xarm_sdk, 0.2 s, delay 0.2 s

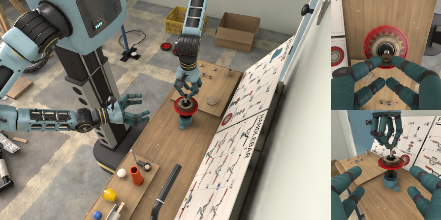R 314 -136 176, 63 75 -17, 77 -64 -1, 70, tips 19 -43 131, 19 43 131, -19 43 131, -19 -43 131. L 441 6 186, 0 -2 -100, -100 -7 0, 12, tips 19 15 131, 19 -13 131, -19 -8 128, -19 8 128. Base. Camera 706 -572 905, -33 51 -80, 88 48 -7
right.set_servo_cartesian([313.8, -136.3, 176.1, -177.9, -79.9, 47.9])
right.set_gripper_position(535)
right.move_thumb(18.6, -43.4, 130.9)
right.move_index(18.6, 43.0, 130.7)
right.move_middle(-18.6, 43.2, 131.3)
right.move_ring(-18.6, -43.1, 131.2)
left.set_servo_cartesian([440.5, 5.6, 185.9, 179.9, -1.1, -86.2])
left.set_gripper_position(94)
left.move_thumb(18.9, 15.3, 130.8)
left.move_index(18.6, -13.3, 130.7)
left.move_middle(-18.6, -8.3, 128.0)
left.move_ring(-18.6, 7.8, 128.2)
base.move(0.0, 0.0, 0.0)

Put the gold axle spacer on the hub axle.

right.set_servo_cartesian([313.8, -136.1, 176.1, -178.0, -79.9, 48.0])
right.set_gripper_position(534)
right.move_thumb(18.6, -43.3, 130.9)
right.move_index(18.6, 43.4, 130.9)
right.move_middle(-18.6, 44.4, 131.1)
right.move_ring(-18.6, -43.4, 131.2)
left.set_servo_cartesian([440.3, 5.3, 179.3, 179.9, -1.2, -86.1])
left.set_gripper_position(0)
left.move_thumb(18.9, 10.2, 129.3)
left.move_index(18.6, -5.6, 127.7)
left.move_middle(-18.6, -7.9, 127.8)
left.move_ring(-18.6, 7.5, 128.1)
base.move(0.0, -0.1, 0.0)
